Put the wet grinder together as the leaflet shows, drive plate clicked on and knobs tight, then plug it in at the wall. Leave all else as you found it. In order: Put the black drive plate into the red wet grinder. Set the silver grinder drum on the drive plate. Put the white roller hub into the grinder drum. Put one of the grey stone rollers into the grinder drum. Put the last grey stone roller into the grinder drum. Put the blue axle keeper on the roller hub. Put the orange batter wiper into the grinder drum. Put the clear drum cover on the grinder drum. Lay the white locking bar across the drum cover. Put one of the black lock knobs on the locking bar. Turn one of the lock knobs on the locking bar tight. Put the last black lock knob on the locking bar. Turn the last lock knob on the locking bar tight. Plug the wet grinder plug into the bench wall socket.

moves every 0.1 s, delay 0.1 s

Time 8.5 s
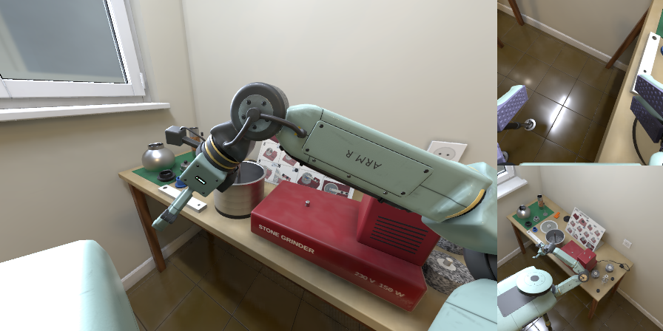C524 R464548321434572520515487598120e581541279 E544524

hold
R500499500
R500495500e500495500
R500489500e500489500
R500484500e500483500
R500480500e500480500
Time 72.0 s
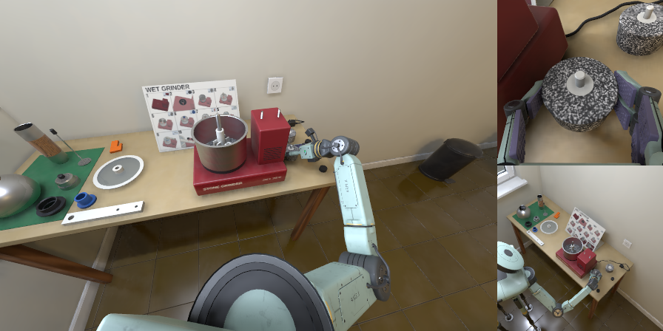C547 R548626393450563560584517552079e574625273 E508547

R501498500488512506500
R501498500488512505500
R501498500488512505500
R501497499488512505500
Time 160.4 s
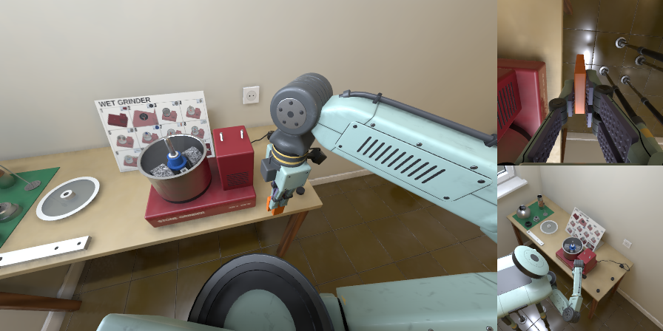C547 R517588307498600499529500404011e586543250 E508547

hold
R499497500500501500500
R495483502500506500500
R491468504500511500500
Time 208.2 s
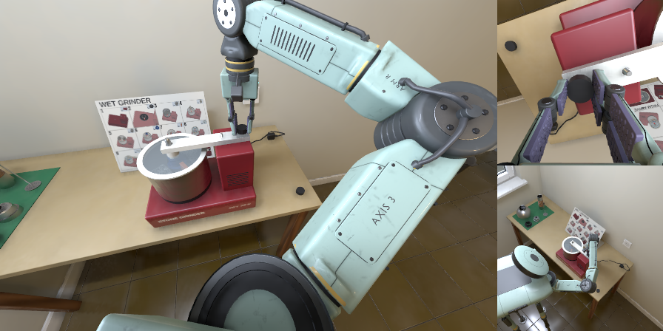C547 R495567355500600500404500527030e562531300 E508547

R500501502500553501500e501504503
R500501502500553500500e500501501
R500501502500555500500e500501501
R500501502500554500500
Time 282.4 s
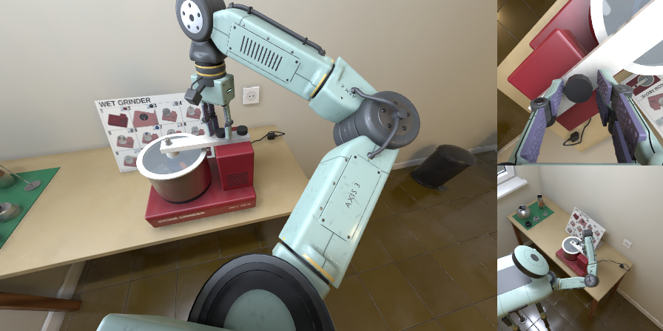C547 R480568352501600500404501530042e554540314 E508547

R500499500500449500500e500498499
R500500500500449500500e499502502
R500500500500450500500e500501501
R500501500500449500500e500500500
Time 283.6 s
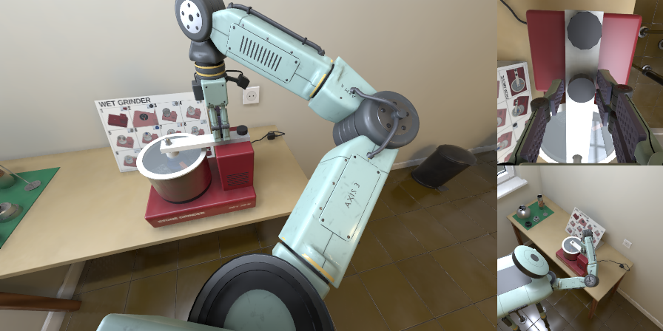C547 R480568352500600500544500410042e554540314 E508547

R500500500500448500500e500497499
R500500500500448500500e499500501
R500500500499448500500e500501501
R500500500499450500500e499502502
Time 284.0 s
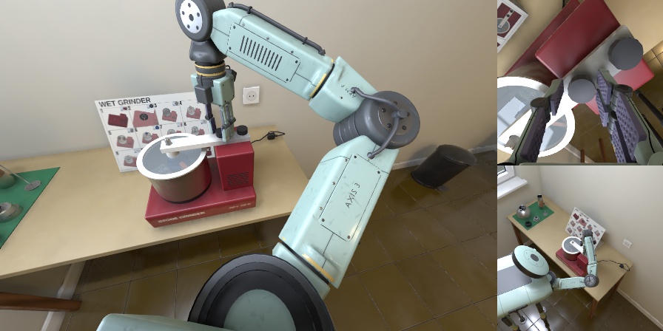C547 R480568352500600500595500468042e554541314 E508547

R500500500500449500500e500499499
R500500500500449500500e500499499
R500500500500449500500e500499499
R500500500500454500500
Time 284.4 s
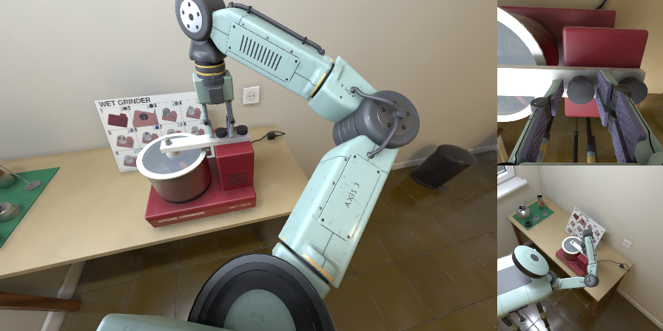C547 R480568352500600500591500543042e554540314 E508547

R500500500500472500500e500507504
hold
hold
R500500500500500500476
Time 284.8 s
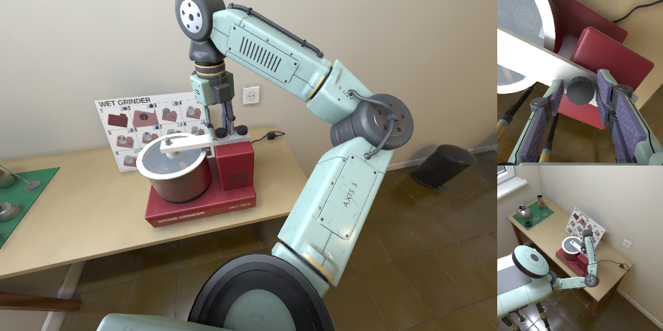C547 R479568352500600500577500564042e554542315 E508547

R500500500
hold
hold
hold
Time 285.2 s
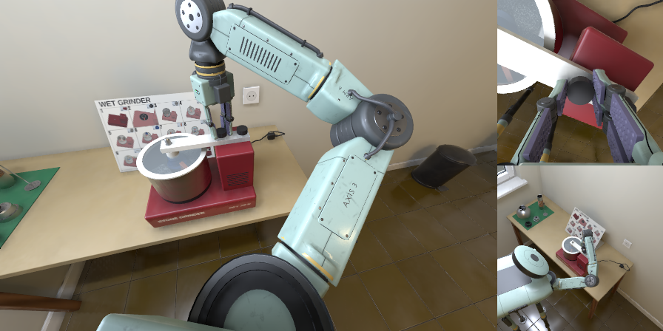C547 R480568352500600500577500564030e554542315 E508547

hold
hold
hold
R500500500500505500500
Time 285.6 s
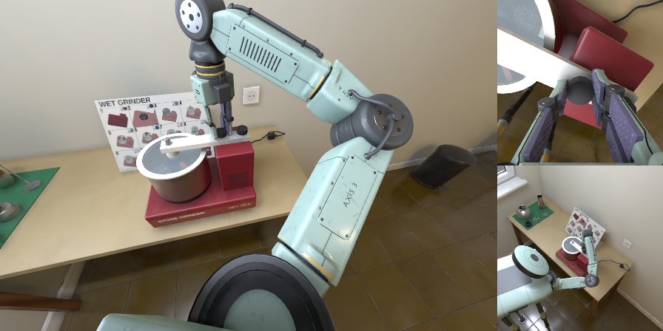C547 R480568352500600500577500564029e554542315 E508547

R500500500500524500500
R500500499500542500500e502482488
R500500499500550500500
R500500499500552500500e501476484
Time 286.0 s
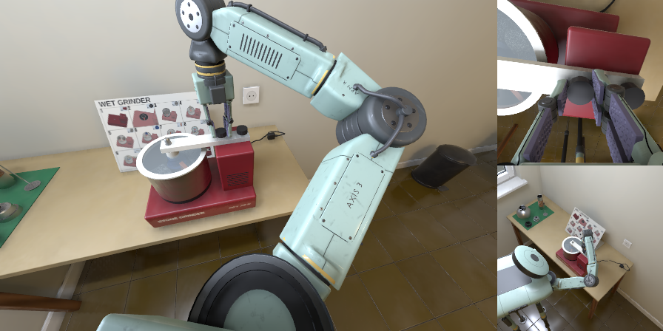C547 R480568352500600500597500525029e554539313 E508547

R499500499500552500500e500484490
R499500499501552500500e499492495
R498500499501552500500e499499499
R498500499500551500500e499499500
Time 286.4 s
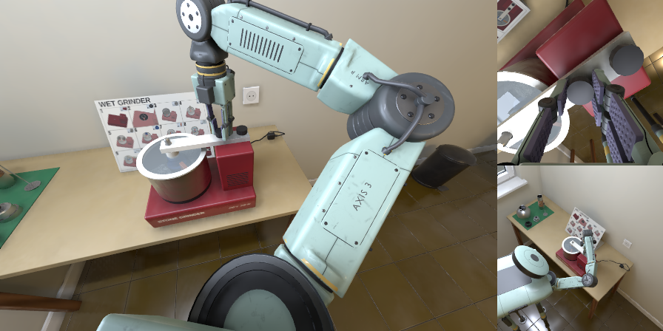C547 R480568352501600500587500450029e554532308 E508547

R498500499500551500500e499500501
R497500499500551500500e500504503
R497500500501551500500e499502502
R497500500501551501500e499499500
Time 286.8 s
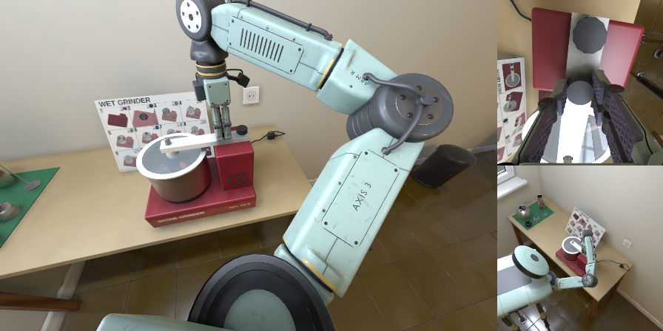C547 R480568352501600500517500402029e554532309 E508547

R496500500501552501500e500501501
R496500501501551501500e499498500
R496500501501552500500e499500501
R496500502502552500500e500500500
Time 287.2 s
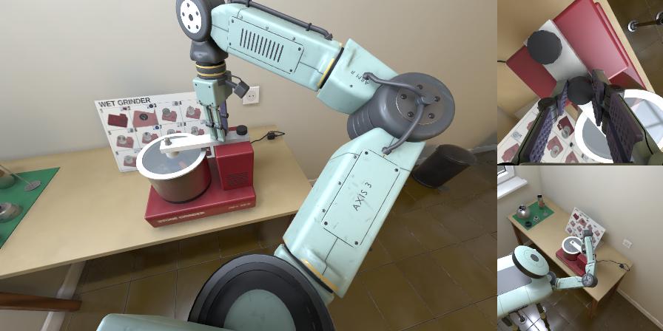C547 R480568351501600499443500418029e554532309 E508547

R497500502502551500500e500499499
R497500502502551500500e499500501
R497500503502552500500e499497499
R497500503502551499500e499498500
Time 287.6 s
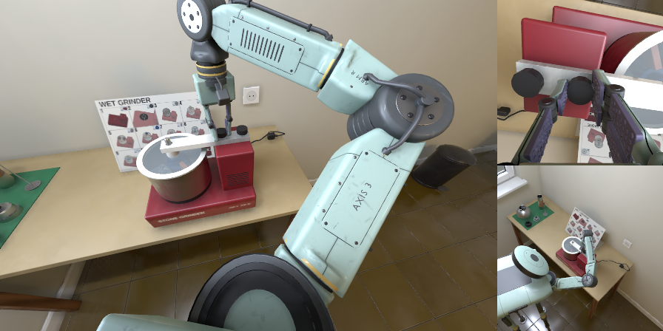C547 R480568351500600499402500481029e555532308 E508547

R498500503502552499500e499503503
R498500503502552499500e498500501
R499500503501551499500e498499501
R499500503501552499500e498498501
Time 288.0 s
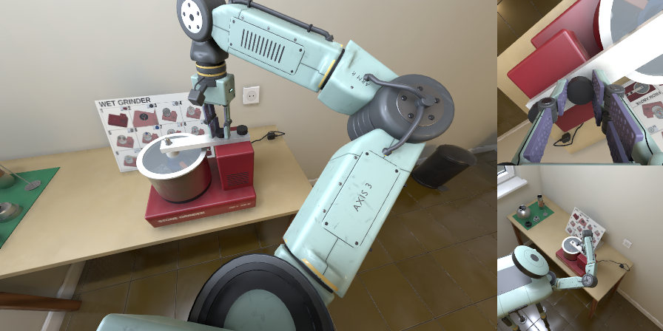C547 R480568351499600499417500555029e555533309 E508547

R499500503501552499500e498497500
R500500503501552499500e498499501
R500500503501551499500e498496499
R500500502500547499500
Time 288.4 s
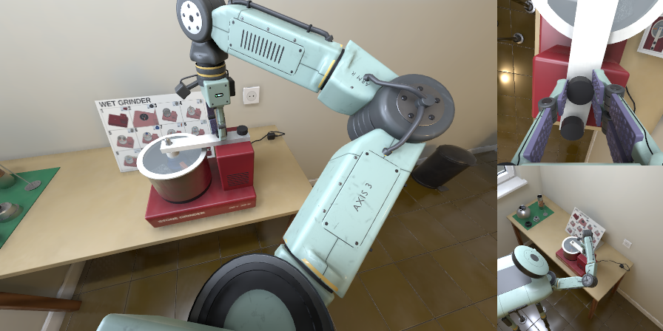C547 R479568351500600500480500598029e555532308 E508547

R500500502500528499500
R501500502500510499500
R500500500500497500500
hold
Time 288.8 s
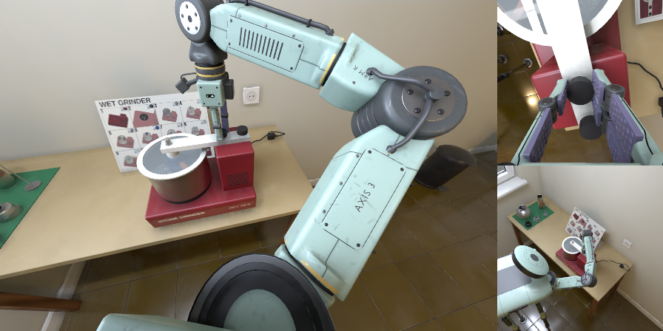C547 R479568351500600500502500600029e555530307 E508547

hold
hold
hold
R500500500500505500500
R500500500500512500500
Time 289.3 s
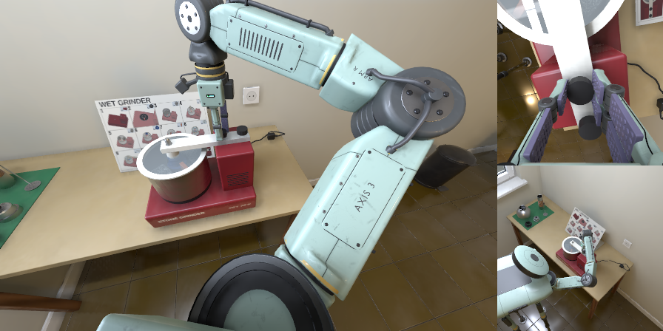C547 R479568351500600500503500600029e554530307 E508547

R500500500500517500500
R500500500500517500500
R500500500499512500500
hold
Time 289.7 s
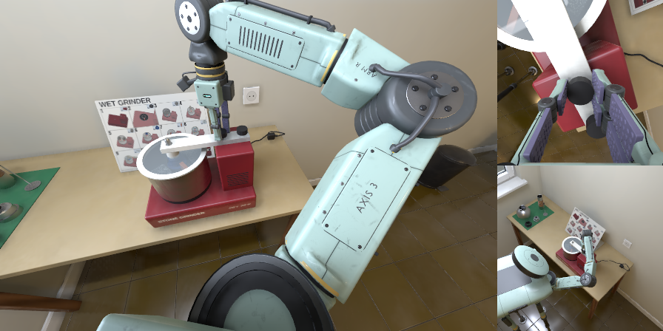C547 R479568352500600500521500598030e554528305 E508547

hold
R500500500500502500515
hold
hold
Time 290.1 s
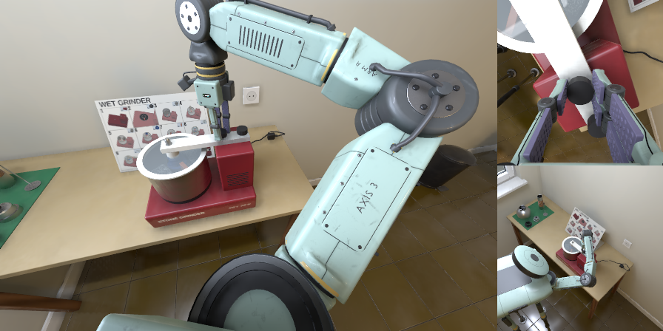C547 R479568352500600500523500597035e554528305 E508547

hold
hold
hold
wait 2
R501485501500499500513
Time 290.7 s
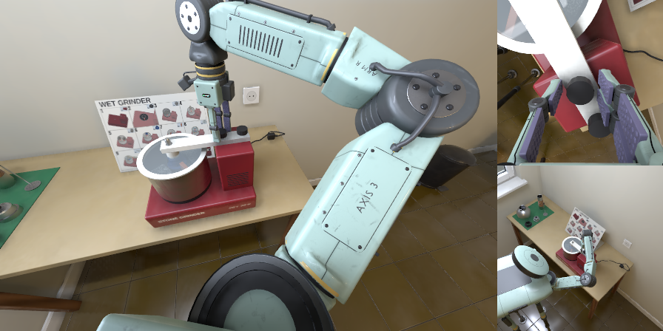C547 R479568352500600500524500597045e554527305 E508547

R503471504501498499500e493488496
R511472513503493497500e493490498
R519480524505487495500e495497501
R524489531505485494500e497502504
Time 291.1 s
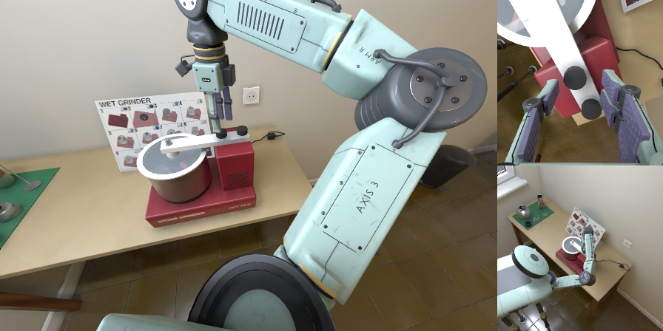C547 R483558356503600503516496599058e552524305 E508547

R525494533506485494500e499504504
R525496533507484494500e501505504
R525498533507484493500e502505503
R525499533506484493500e503505502
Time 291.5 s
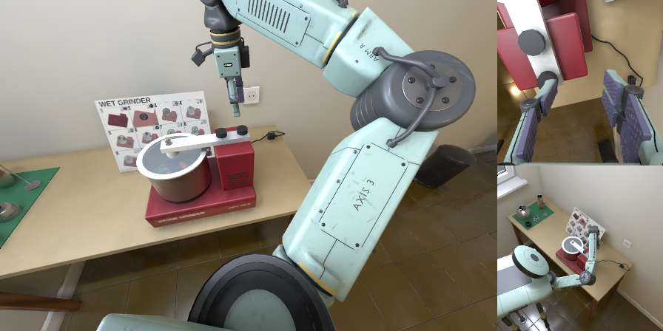C547 R492555368509599512495488599058e552526306 E508547

R525500533506484493500e504506502
R524500532507485494500e505506501
R523501531507486494500e505506501
R523502531507485494500e505507501
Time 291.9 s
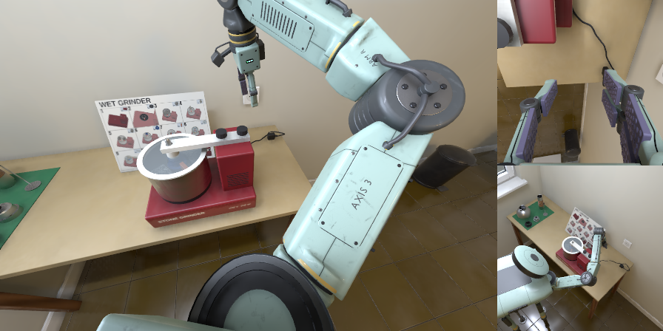C547 R504555384514596525468481593058e553529307 E508547

R523503531507484494500e507510501
R523505531507484494500e509519506
R522508529507484493500e511523507
R519512526507484493500e512519502
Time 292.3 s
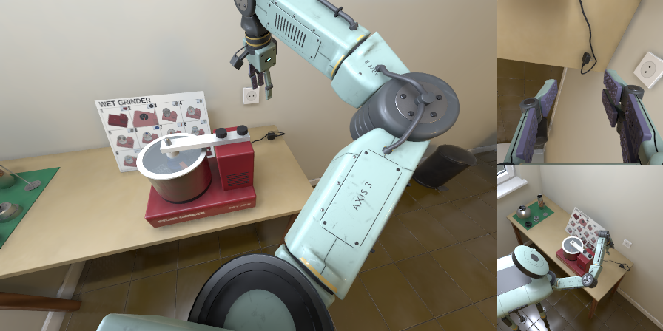C547 R513556396515592535448477583058e556534308 E508547

R518515525507484494500e513516498
R517518523507484494500
R515520521507484494500
R513523518507484494500
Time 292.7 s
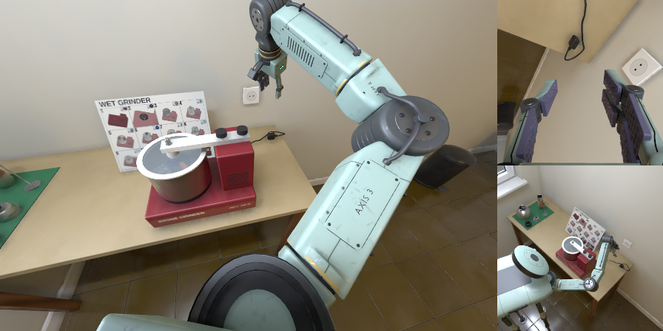C547 R522563407513586549426476563058e563544308 E508547

R511525516506484494500
R511529515506484494500e516521492
R509531514507484494500
R508534511507485494500
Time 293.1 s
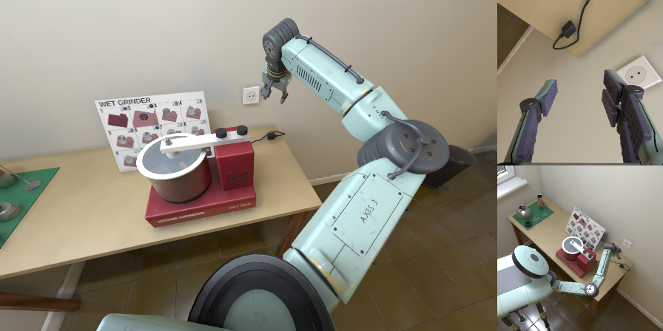C547 R526573414509581558413478544058e568551306 E508547

R507536509506485494500
R505537508506484494500e514527490
R505539507506484494500e513527489
R504540506507484494500e513529487
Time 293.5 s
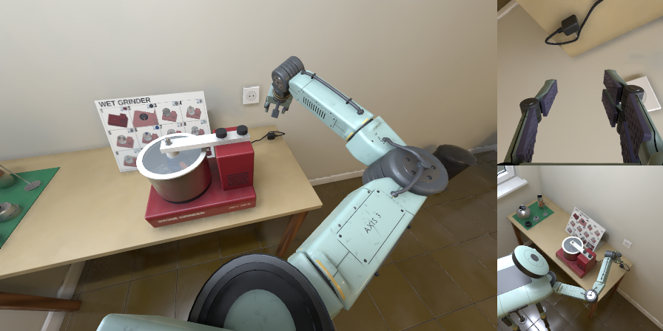C547 R530589418502575566403484520058e574563302 E508547

R505541506507484494500e511531488
R505540507506485494500e508529490
R504539507506485494500e505528492
R504535506505486495500e504526492
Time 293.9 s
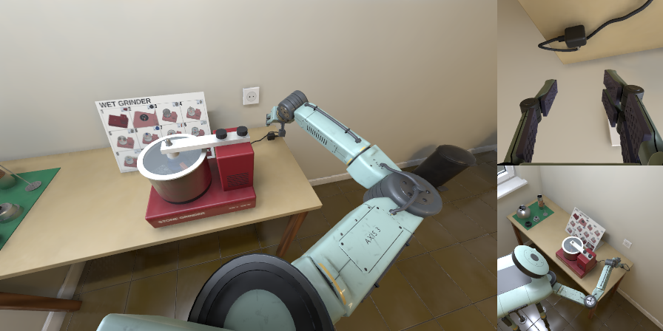C547 R531606421492568573400493496058e578575297 E508547

R504527504504489496500e503518493
R502516502503494498500
hold
hold
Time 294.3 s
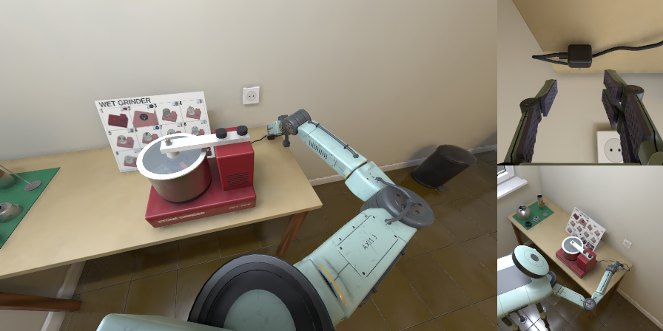C547 R533618423484564575402500479058e580584295 E508547

hold
R499512504
R498523509
R497527511
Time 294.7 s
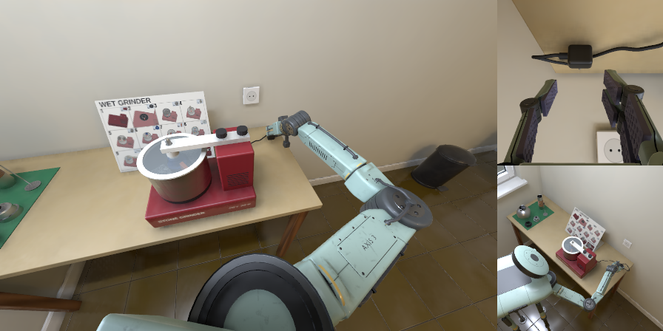C547 R533622424484564575402500479058e578587296 E508547

R497523510
R499517507e495506506
R499512505
R499506502
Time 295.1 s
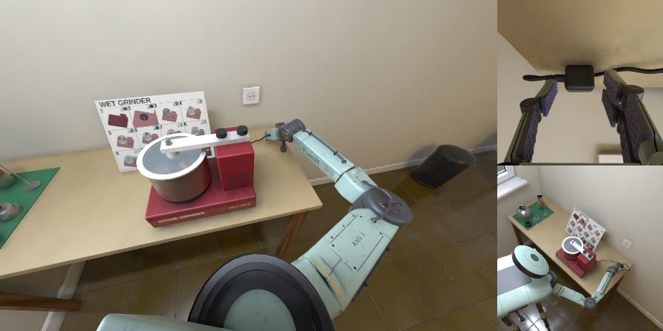C547 R532631428484564575402500479058e576591299 E508547

hold
hold
R500500500500500500470
hold
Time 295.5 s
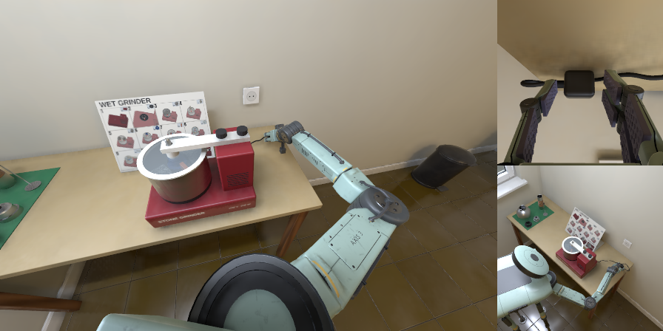C547 R532632429484564575402500479058e576591299 E508547

hold
hold
hold
hold
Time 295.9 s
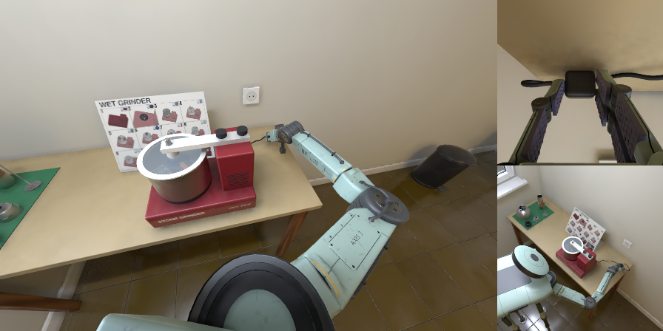C547 R532632429484564575402500479040e576591299 E508547

hold
hold
hold
hold
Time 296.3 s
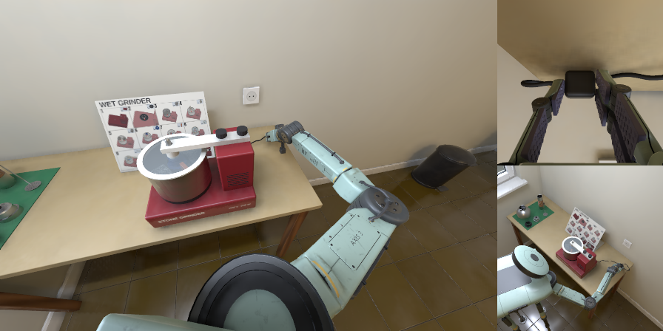C547 R532632429484564575402500479039e576591299 E508547

R499488501499500502500
R498478502499500505500
R495477504498500510500
R493482506497500515500
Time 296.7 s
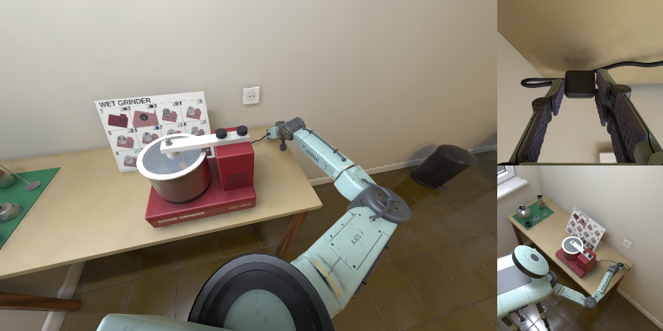C547 R531627429481564574402496479039e576589299 E508547

R492485506496500518500
R491486506496500519500e495505506
R491486506497500518500
R492485507497500518500
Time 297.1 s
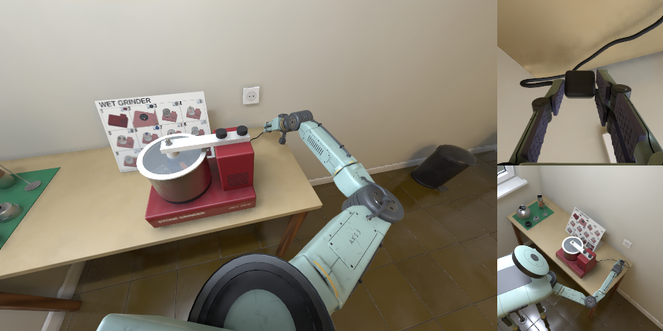C547 R528620431466562570407470480039e574591302 E508547

R492487506496499518500
R491487506496500518500
R491486506496500518500
R491486506496500518500
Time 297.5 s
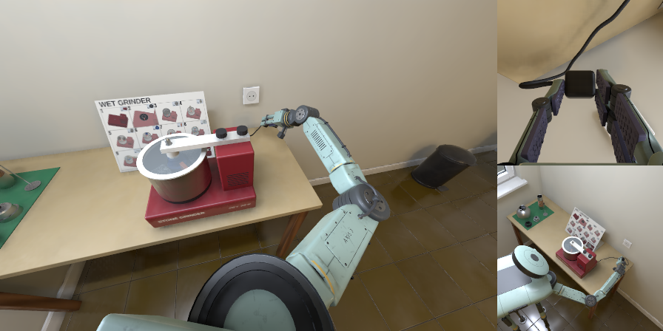C547 R523613435448553567420442483039e569596306 E508547

R492486506497500518500
R492486507497500518500
R492486507496500518500e490504509
R492486506496500518500
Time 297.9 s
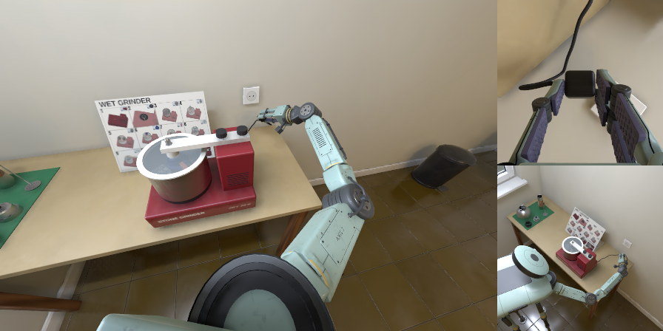C547 R520608437436542564436424486039e565599309 E508547

R492485506497500518500
R492486506496500517500
R492487506496500518500
R492486506496500518500
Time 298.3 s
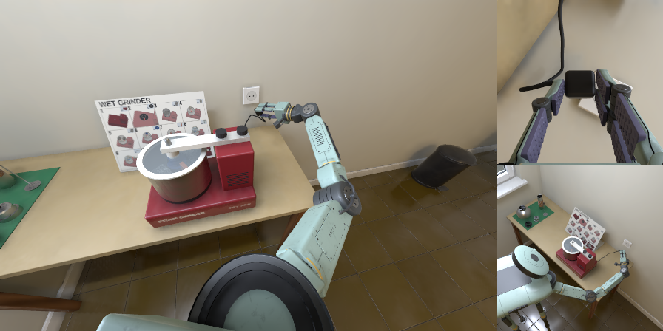C547 R516601440425525561462408492039e559602314 E508547

R493486507496500518500
R492486507497500518500
R492486506497501518500
R493487505497501516500
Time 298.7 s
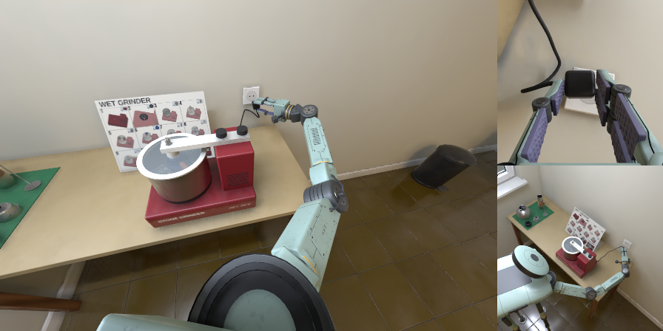C547 R514595443421510560485401497039e555604317 E508547

R496491503498500510500
R499497501499500504500e500498501
hold
hold
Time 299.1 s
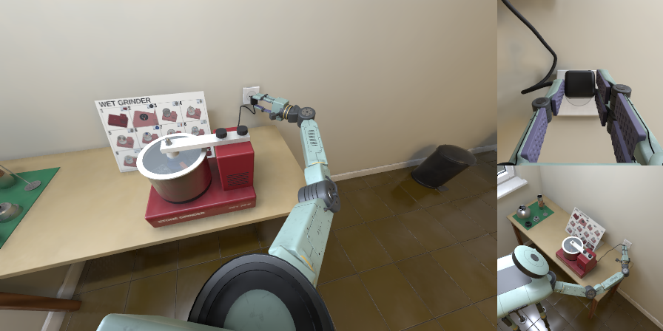C547 R512592444420500561501400500039e553606318 E508547

hold
R500500501
R500500502
R499500504500499500500
R498500505
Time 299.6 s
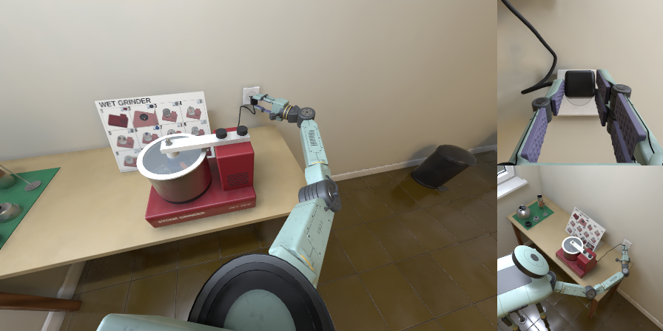C547 R512592445420500561501400500039e552605319 E508547

R498501505501499501500
R499501505
R499501506
R499500505
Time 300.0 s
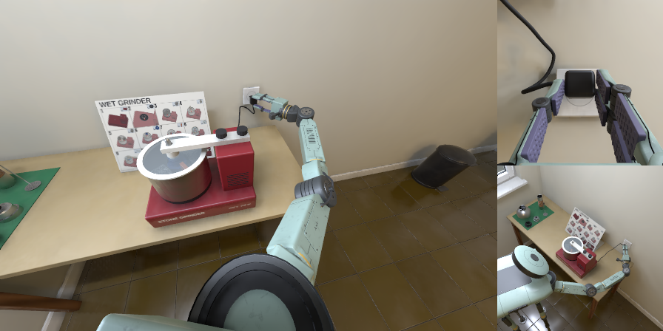C547 R511593447420498559501400499039e549604321 E508547

R499500505
R499500506
R499500505
R499500505
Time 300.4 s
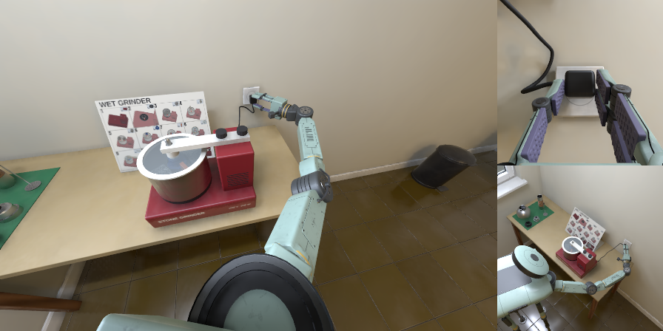C547 R511593449420498559501400499039e547601324 E508547

R499500506500500500500
R499500506
R498500507
R498500508
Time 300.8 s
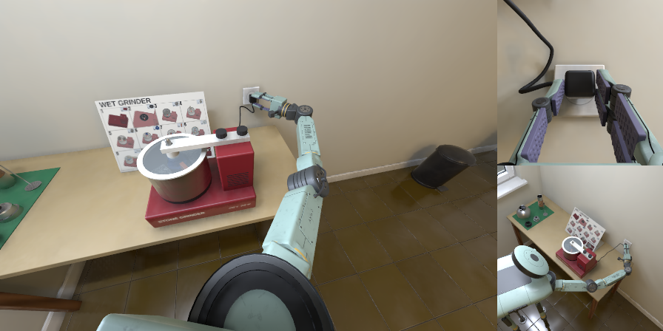C547 R510593451419499558501400499039e543598327 E508547

R498501508
hold
R500500500500501500500
hold
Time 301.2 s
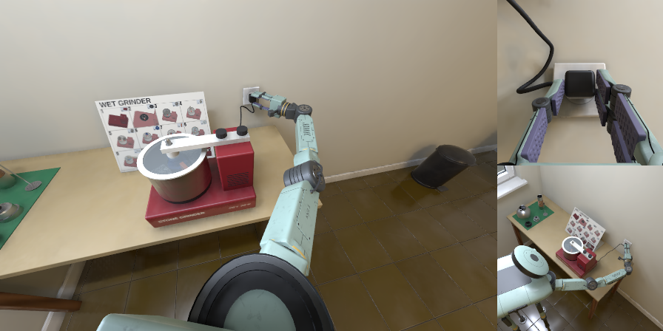C547 R510593452419499558501400499039e542597328 E508547

hold
hold
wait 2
R499500502
R499500504500501500500
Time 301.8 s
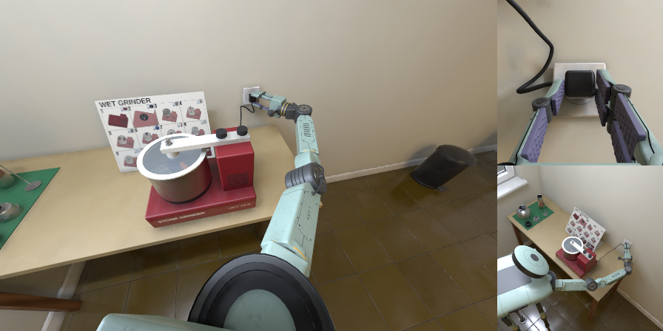C547 R510593452419498559501400499039e542597327 E508547

R498500506
R498500508
R498500510500502500500
R497500511
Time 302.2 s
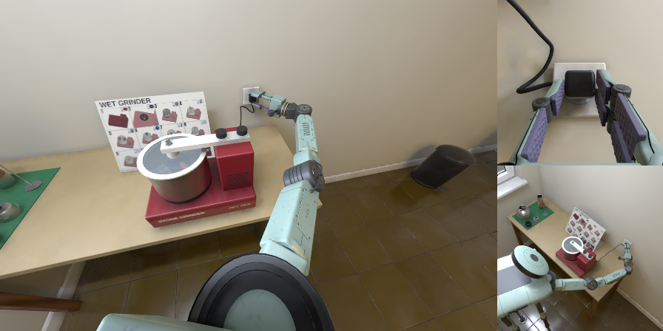C547 R510593453419499558501400500039e540594330 E508547

R497500512500504501500
R497500513
R497500512
hold
